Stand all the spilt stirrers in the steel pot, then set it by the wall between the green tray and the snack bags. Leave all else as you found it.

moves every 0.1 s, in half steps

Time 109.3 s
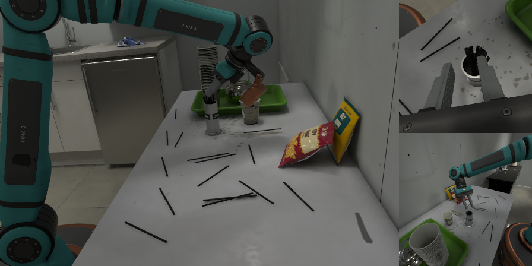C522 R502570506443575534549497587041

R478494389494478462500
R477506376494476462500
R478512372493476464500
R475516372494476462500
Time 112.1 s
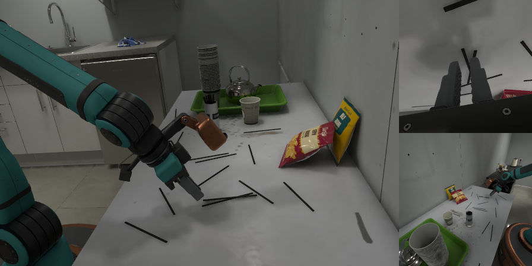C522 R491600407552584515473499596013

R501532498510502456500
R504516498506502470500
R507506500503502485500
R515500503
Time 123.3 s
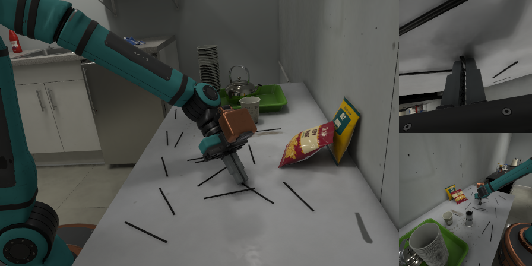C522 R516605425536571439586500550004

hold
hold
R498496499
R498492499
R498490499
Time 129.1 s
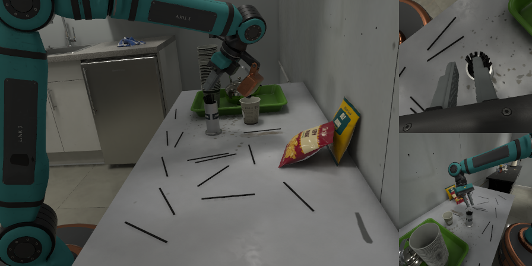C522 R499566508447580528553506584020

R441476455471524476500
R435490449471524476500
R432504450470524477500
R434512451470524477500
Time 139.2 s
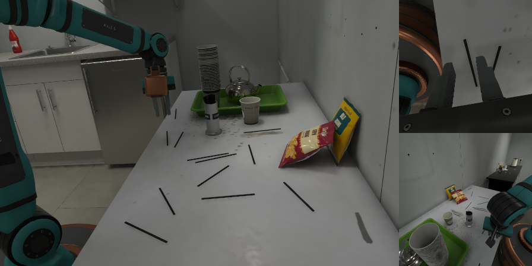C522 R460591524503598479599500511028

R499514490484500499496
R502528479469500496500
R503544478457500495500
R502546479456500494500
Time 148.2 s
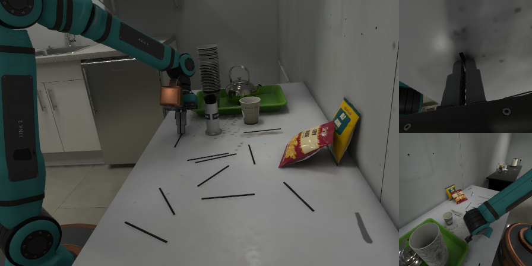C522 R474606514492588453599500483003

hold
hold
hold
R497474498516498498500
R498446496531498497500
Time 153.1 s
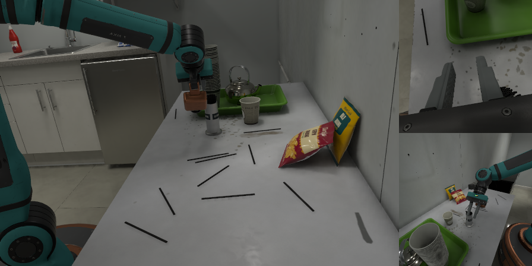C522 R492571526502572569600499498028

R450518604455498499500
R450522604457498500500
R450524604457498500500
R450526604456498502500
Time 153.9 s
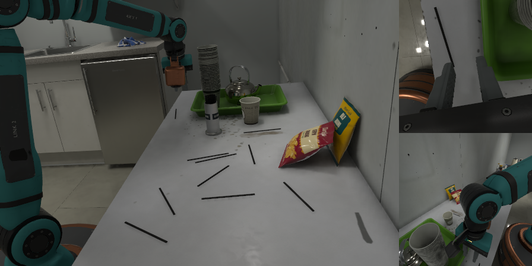C522 R474581566501599516600499501028

R449536601457498500500
R451540597456498502500
R459542583456498502500
R465540563458498501500
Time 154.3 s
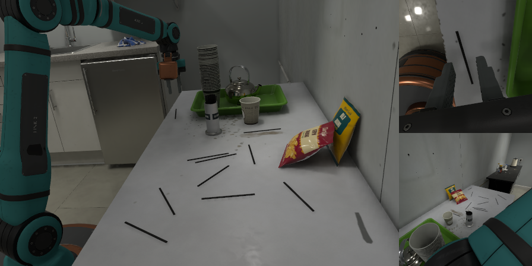C522 R466589583500599487600500502028

R478526536471498500500
hold
hold
hold
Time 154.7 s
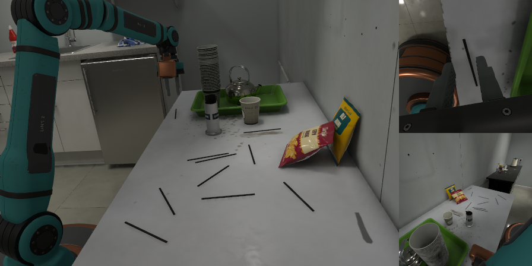C522 R464591586501598478600500503028

hold
hold
R498500499
hold
hold
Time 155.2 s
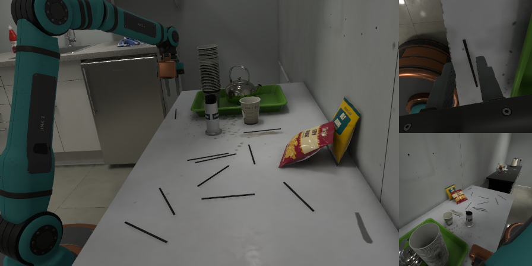C522 R464592586500598478600500503028

hold
R497520486488500499496
R498544474479498498500
R499562473471498500500
R501560481469498499500
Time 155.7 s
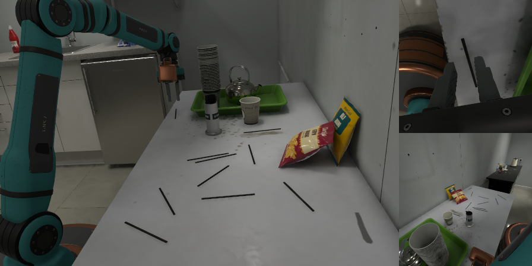C522 R464598582501595469600500504024

R499544490469500499500
R498530496471500497500
R498514499479500498500
R498508499
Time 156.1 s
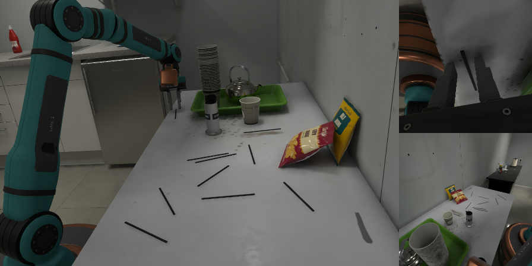C522 R464605581502588452600500504024

hold
hold
R498498499500500500476
hold
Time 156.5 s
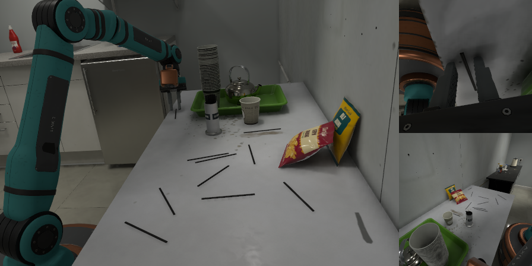C522 R464606581502587451600500504012

hold
hold
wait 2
R501468496517502497500
R503436488532506495500
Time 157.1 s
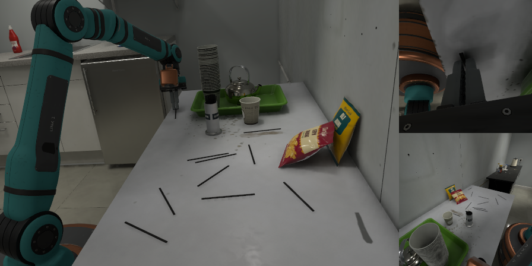C522 R464605581502588453600500504003

R510402471546508492500
R517392453546510492500
R521394440546508492500
R524400429543510493500
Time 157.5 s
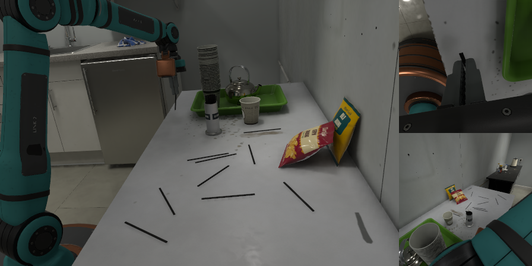C522 R468585573504598483600495497003

R522406421544508491500
R524412415544510491500
R525418409546508492500
R526422404545508494500
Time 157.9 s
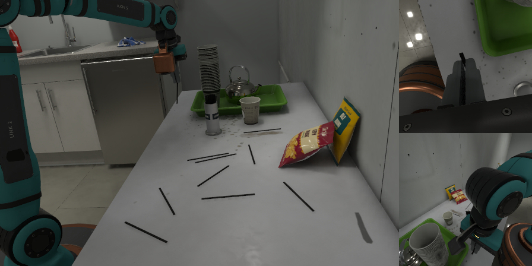C522 R473570557508599511599493489003

R528428401543508493500
R527432398544510491500
R529438396544510491500
R528440394544510491500
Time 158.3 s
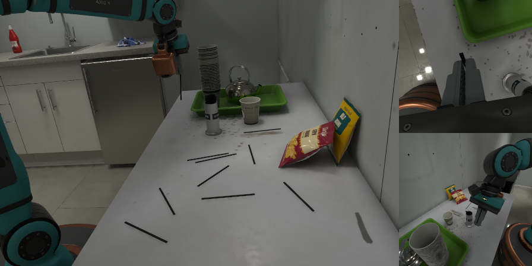C522 R478558539514592538598493482003

R532446391543510493500
R534452392543510493500
R536464404543510493500
R533476419542508492500
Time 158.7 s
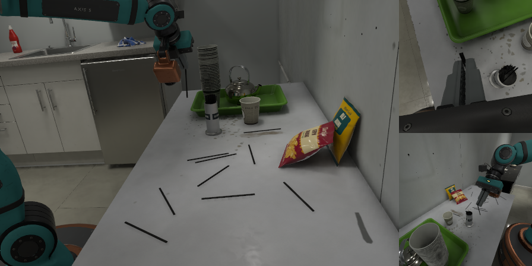C522 R485550520520577561596495474003

R523486448529506493500
R511492476
hold
hold
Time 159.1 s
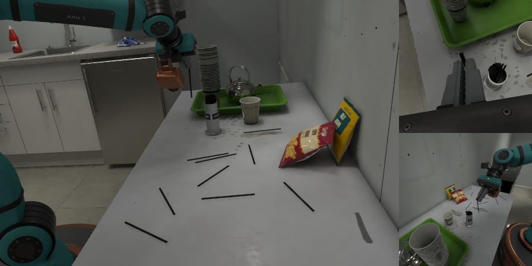C522 R487549515523570567596495472003

hold
R523506491516502498500
R546514482531506497500
R561516474542508495500
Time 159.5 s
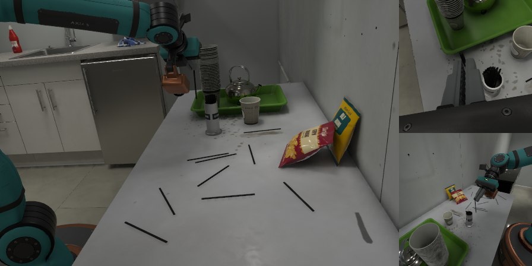C522 R491550514524565572595497470003

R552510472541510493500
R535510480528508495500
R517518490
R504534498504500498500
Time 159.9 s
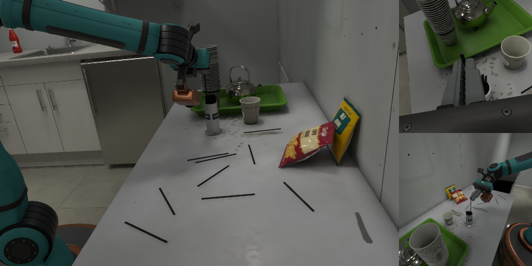C522 R499553511530549582594500466003

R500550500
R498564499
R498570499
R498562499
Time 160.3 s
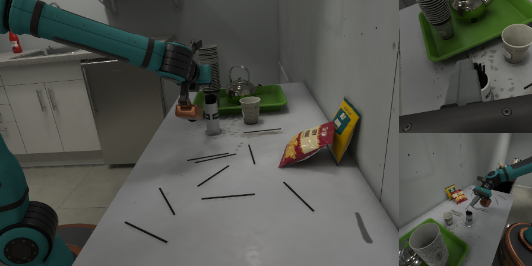C522 R499566511529548582594500466000

R498550499500500500520
R498528499
R496512499
hold
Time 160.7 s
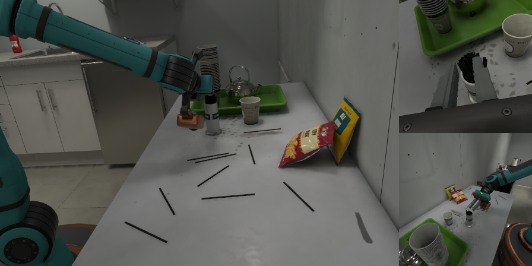C522 R499571511529548582594500466020

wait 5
R498496499
hold
hold
hold
R500490486487504508508
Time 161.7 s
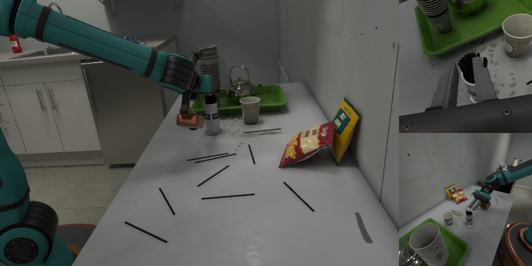C522 R499571511529548582594500466020

R501484469476508515500
R507486447465512520500
R511498430465512520500
R514510422464512522500
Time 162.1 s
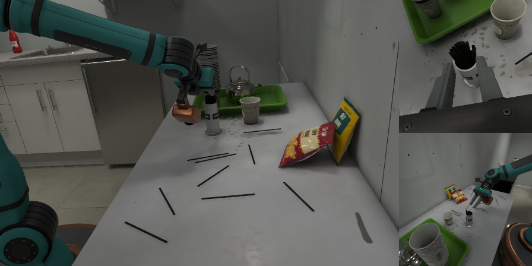C522 R500569503528565571592504460028

R512514421464512522500
R514518422464512522500
R512522421464510522500
R512524424464510522500
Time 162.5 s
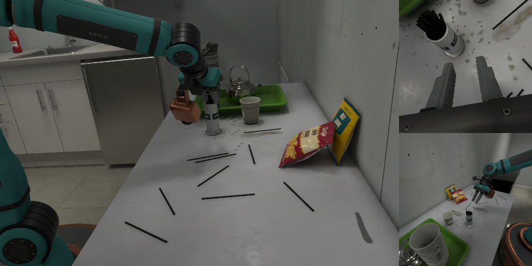C522 R503573488522582553588506453028

R511526426464510522500
R511524426465512520500
R511526426464512522500
R511528426464512522500
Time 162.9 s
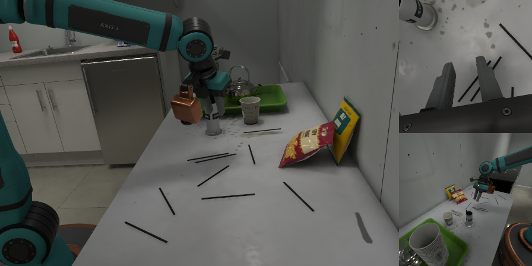C522 R505577475514594532584507445028

R510530427464510522500
R510532427464510522500
R509532429464510522500
R508534431464512522500
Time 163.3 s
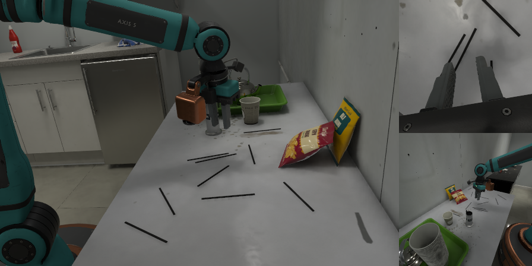C522 R507582463503599513579505440028

R507534432464512522500
R503534442464512522500
R500532457467510521500
R498520474476506515500
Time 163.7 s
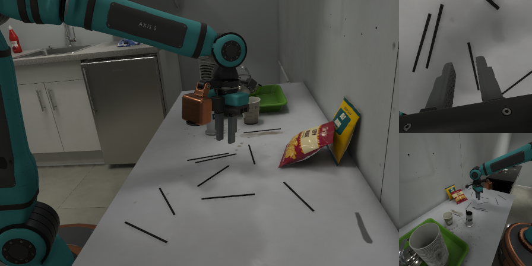C522 R509590451489599489574501432028

hold
hold
hold
hold
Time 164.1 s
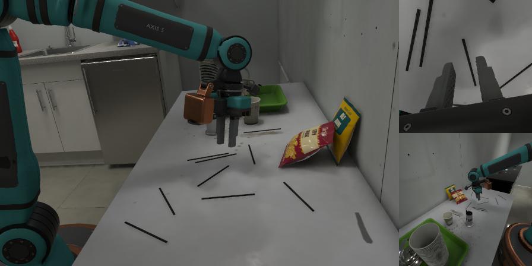C522 R509591450485598484573500432028

hold
hold
R488524489493500507496
R479548481486500514500
R477566480479500520500
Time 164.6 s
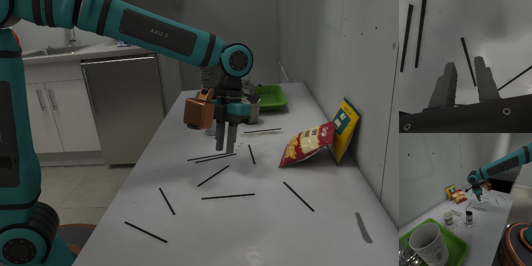C522 R507596448480596479573500432024

R485562487478502522500
R490546493478502522500
R495532497479502520500
R498516499486500514500
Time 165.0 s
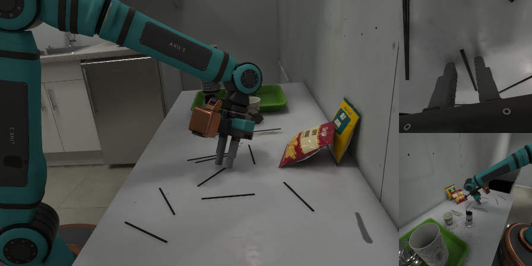C522 R506605447468589467572500431024

hold
R498502499
R497500498500500500476
hold
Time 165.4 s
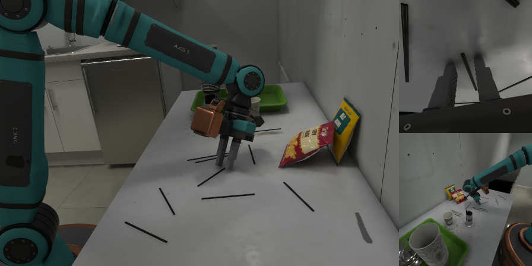C522 R506606447466587465572500431014

hold
hold
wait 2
R495468504514498490500
R494436508526496479500
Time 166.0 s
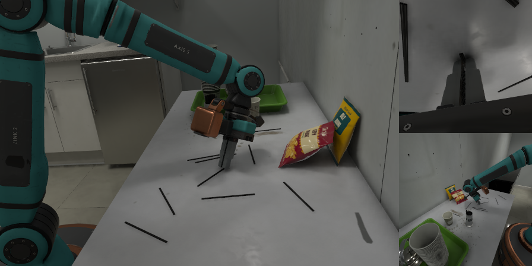C522 R506605447467588466573501431003

R496400521536496471500
R499390533536496471500
R504392548536496471500
R503398553535496473500
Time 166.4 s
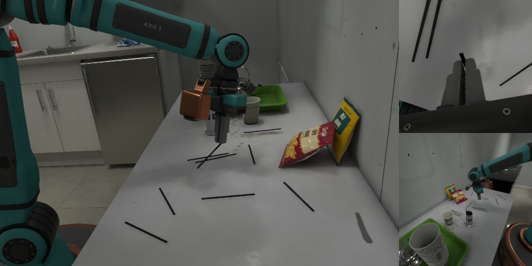C522 R505589451482597483574503433003

R501406559536496471500
R501412559536496471500
R502418562536496471500
R500422560536494471500
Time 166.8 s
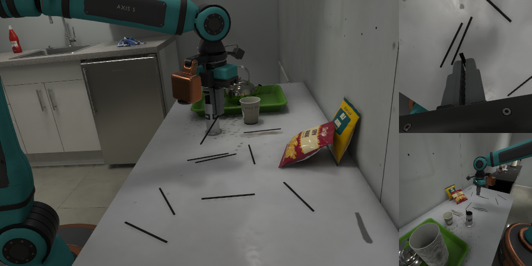C522 R506571463502600508577504436003

R499428562538494472500
R498432561538496472500
R496440560538496472500
R496444560536496471500
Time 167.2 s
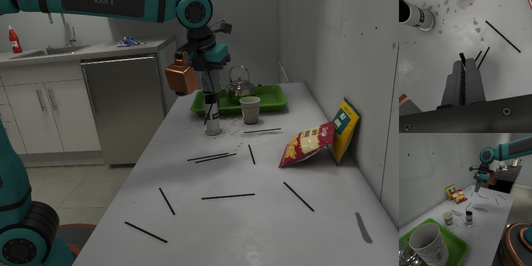C522 R506559474518594530580504440003

R493450560536496471500
R492456559536496471500
R490468551538496472500
R489476538535496473500
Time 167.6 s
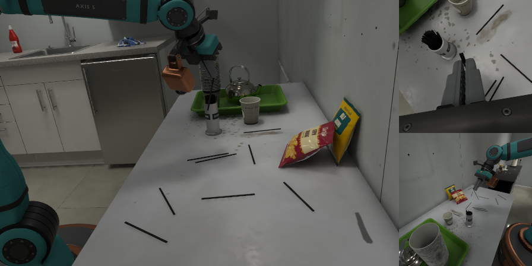C522 R505551485532580550582503443003

R490488522525496481500
hold
hold
hold
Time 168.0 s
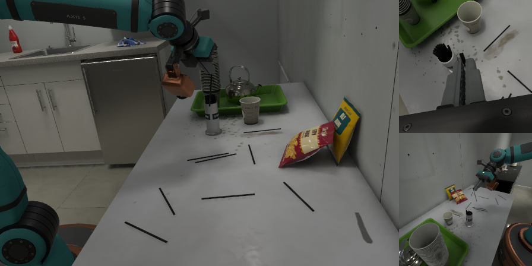C522 R504549488538571559583502444003

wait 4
R497498501
hold
hold
R493504532509500494500
R488508564518498488500
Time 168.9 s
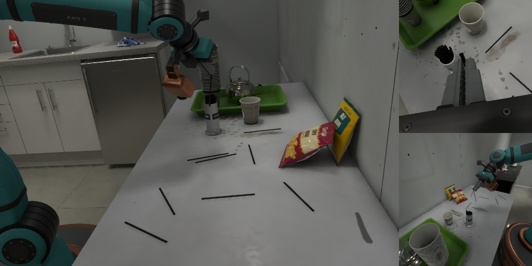C522 R504550491539569561583503445003

R485510584524498482500
R483506580525496481500
R483502568525496481500
R485504555522498481500
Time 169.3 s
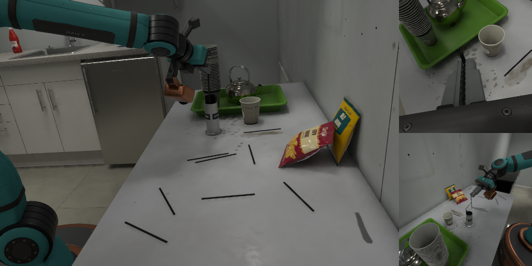C522 R501552505544554571585501447003

R489510538516498487500
R494518523
R498534511
R499548504
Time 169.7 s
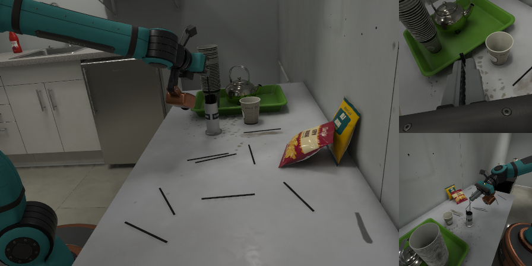C522 R501556509546549574585500447003

R497562501
R497568501
R497562501
R498552499500500500517
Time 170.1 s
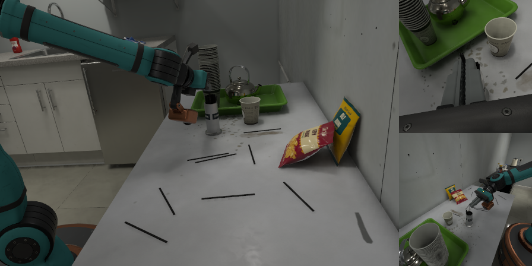C522 R501568509546548574585500447003

R497530498
hold
hold
hold
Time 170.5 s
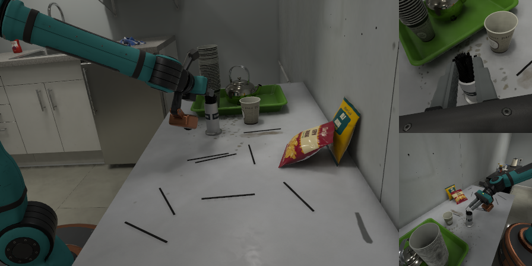C522 R501571509546548574585500447020

hold
hold
R498482499486496503508
R502468494473490508500
R513454480462486510500
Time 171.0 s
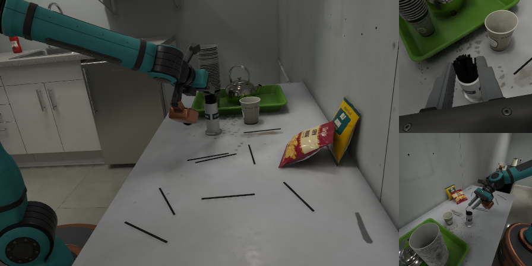C522 R501568509542557571587497451028

R525458466461486512500
R538474454461486512500
R542494449461486512500
R543512447461484512500
